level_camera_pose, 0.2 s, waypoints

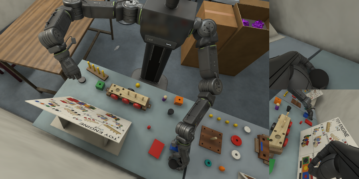R -246 593 373, 0 100 0, 61 0 -79, 0, tips 11 35 104, 16 43 106, 6 37 57, -8 35 51, -18 33 46. L 252 789 -22, -46 81 -36, -61 0 79, 26, tips 13 -11 104, 13 -63 105, 5 -37 59, -9 -34 53, -18 -33 48. Base. Camera 801, 5 89 46, 100 -6 0
R438648343500600500561500421000t500500500i500500500m500500500r500500500l500500500 L563697244454581464439500579026t500500500i500500500m500500500r500500500l500500500 B500500500

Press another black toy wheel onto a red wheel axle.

Rt501504499i499496499 L563693245454581464439501579012t500486498i501513498m500500497r500500499l501499499
